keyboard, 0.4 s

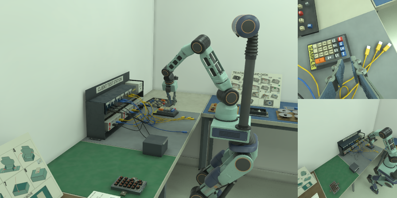R 181 611 2092, 17 91 39, 92 0 -40, 20. Base. Camera 1536, 0 27 96, 100 -2 0

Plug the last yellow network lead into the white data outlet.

> d55 f17 s16 k1 e28 j1
